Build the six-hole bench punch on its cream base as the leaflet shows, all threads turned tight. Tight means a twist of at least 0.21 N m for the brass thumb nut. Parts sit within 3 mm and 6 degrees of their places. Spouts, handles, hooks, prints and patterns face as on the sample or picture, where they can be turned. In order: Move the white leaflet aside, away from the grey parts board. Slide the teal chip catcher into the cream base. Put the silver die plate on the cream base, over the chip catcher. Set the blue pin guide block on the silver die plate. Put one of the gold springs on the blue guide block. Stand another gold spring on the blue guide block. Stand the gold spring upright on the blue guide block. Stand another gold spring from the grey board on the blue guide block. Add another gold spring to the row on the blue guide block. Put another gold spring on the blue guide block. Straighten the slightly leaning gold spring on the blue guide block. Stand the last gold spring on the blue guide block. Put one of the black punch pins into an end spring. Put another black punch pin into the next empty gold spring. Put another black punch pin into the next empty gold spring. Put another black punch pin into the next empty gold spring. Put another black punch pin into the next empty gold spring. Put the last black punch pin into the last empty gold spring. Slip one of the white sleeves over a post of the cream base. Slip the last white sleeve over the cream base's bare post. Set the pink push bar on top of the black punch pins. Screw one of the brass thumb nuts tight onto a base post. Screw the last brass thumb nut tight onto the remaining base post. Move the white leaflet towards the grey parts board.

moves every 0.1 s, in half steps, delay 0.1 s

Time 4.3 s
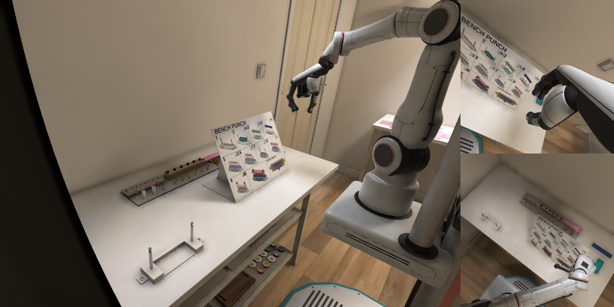C524 R581570541509599493425512565048t522530676i533599678m509599678r486557594l470555584e632485431

R435506489498500499500t500506500i500497500m500498500r500501500l501500500
R437506489498500499500t501518496i499491498m500492497r500500496l500501497
R436506487497500498500t499500500i500501500m500501500r499500500l500500501
R437506489t499494501r500500501l500500501
R437506489497500500500t499490502
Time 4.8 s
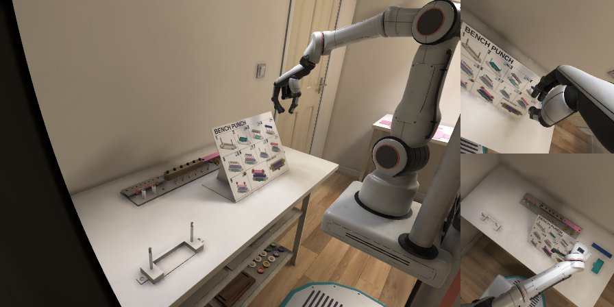C524 R563572538512599490425516564026t522545674i533592677m509592676r486557591l470556583e630486437

R437506489498500499500
R437506489497500498500
R436506487
R437506489498500499500
R439506487498500499500
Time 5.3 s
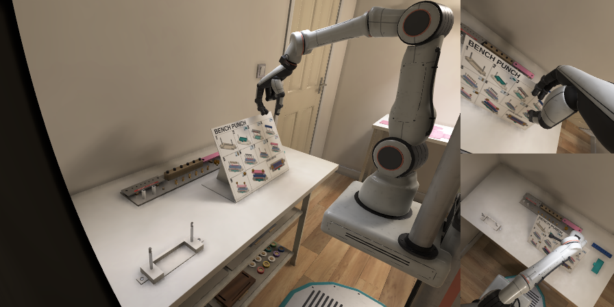C524 R546574535515598488425519564042t521535676i533598678m509598678r486557594l470556584e624486444

R437506489497500498500
R437506489
R437506489497500500500
R443504488498500499500
R453504491498500499500
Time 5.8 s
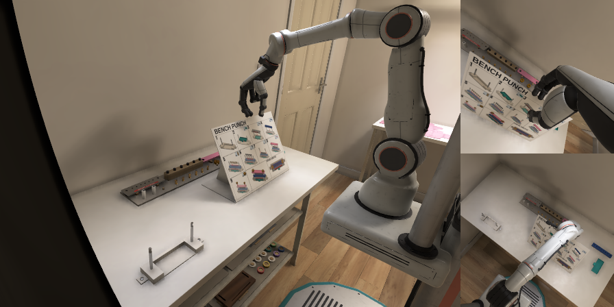C524 R528576532518597485426523563042t521535676i533598678m509598678r486557594l470556584e615489451

R468502492
R485500496
R497498498
hold
hold
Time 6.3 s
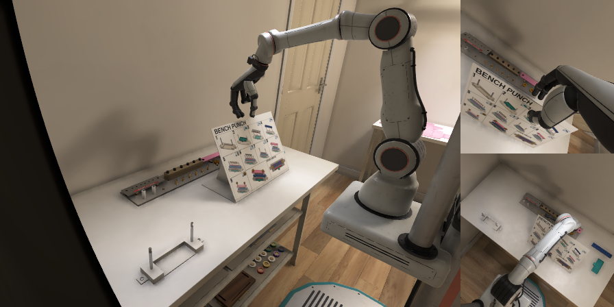C524 R521577531519597484426524563042t521535676i533598678m509598678r486557594l470556584e611490453

hold
hold
hold
R506496499
hold
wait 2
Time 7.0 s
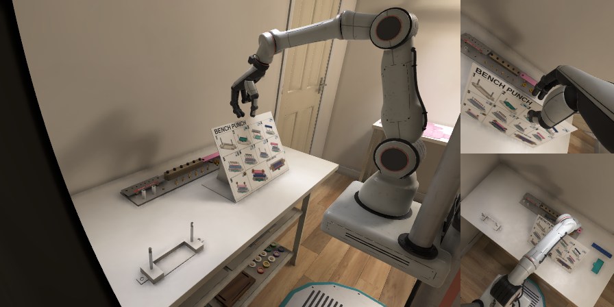C524 R521577531518597485426524563042t521535676i533598678m509598678r486557594l470556584e611490453

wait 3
R505506504
R506514505498500499500
R506522505
R505524504
R504526501
R503524500
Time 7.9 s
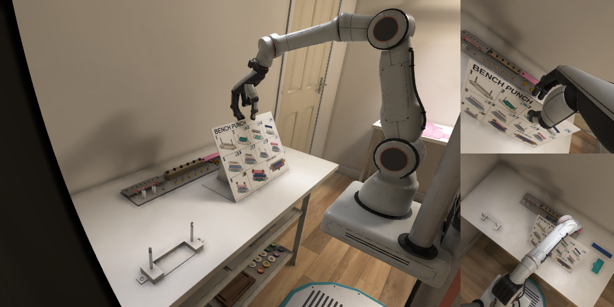C524 R522581532519597484426525563042t521535676i533598678m509598678r486557594l470556584e610491455

R504522498
R504516498
R503508500
hold
hold
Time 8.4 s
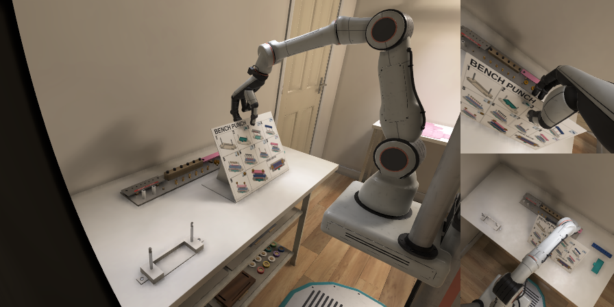C524 R522586532519597484426525563042t521535676i533598678m509598678r486557594l470556584e610491455

hold
Rt500505500i500496500m500496500
hold
Ri500495500m500495500
Rt500504500i500495500m500496500
Ri500495500m500496500
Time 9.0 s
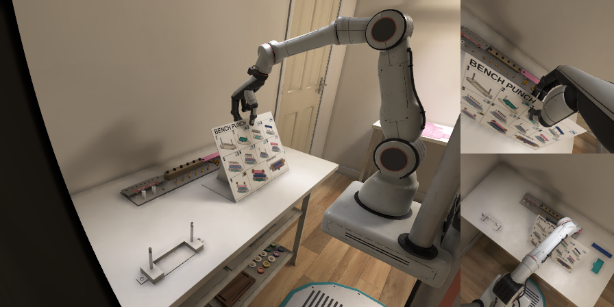C524 R522586532519597484426525563032t521540676i533593678m509594678r486557594l470556584e610491455

Rt500503500i500495500m500495500
Rt500503500i500495500m500496500
Rt500503500i500495500m500495500
Rt500504500i500495500m500495500
Rt500504500i500495500m500495500
